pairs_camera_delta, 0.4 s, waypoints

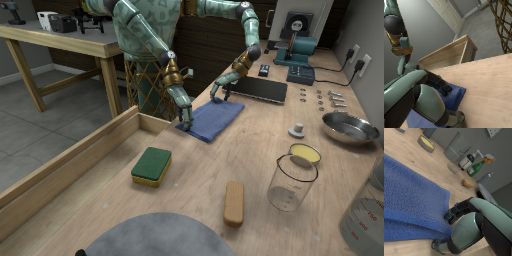R -25 -18 640, -1 86 51, 41 47 -78, 42, tips 13 13 104, 18 67 105, 3 67 105. L 109 -113 788, -11 84 54, 89 -16 43, 42, tips 13 -12 104, 18 -66 105, 3 -66 105. Camera 1245, 4 -82 -57

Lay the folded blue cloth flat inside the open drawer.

R: position x=+0 y=+2 z=+1 rotation rx=+0.2 ry=+0.0 rz=+0.0 grip=-14 thumb thumb_x=+0 thumb_y=+7 thumb_z=+0 index index_x=+0 index_y=-8 index_z=+0 middle middle_x=+0 middle_y=-8 middle_z=+0 | L: position x=-1 y=+2 z=+1 rotation rx=+0.2 ry=+0.1 rz=-0.1 grip=-13 thumb thumb_x=+0 thumb_y=-7 thumb_z=+0 index index_x=+0 index_y=+8 index_z=+0 middle middle_x=+0 middle_y=+6 middle_z=+0
